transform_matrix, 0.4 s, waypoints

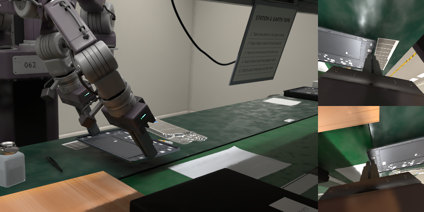R 570 -27 52, 0 57 -82, -100 1 0, 3. L 327 -17 51, 0 45 -89, -100 0 0, 3. Camera 1165 -596 332, -69 69 -20, 70 71 3
right matrix: -0.006 -1.000 0.004 0.570 -0.820 0.007 0.573 -0.027 -0.573 0.000 -0.820 0.052; gripper: 0.003
left matrix: -0.002 -1.000 -0.001 0.327 -0.892 0.001 0.453 -0.017 -0.453 0.002 -0.892 0.051; gripper: 0.003

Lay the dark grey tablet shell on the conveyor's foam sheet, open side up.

right matrix: -0.068 -0.997 0.047 0.580 -0.816 0.083 0.572 -0.030 -0.574 0.000 -0.819 0.054; gripper: 0.000
left matrix: -0.073 -0.997 0.038 0.341 -0.891 0.082 0.446 -0.001 -0.448 -0.001 -0.894 0.053; gripper: 0.000
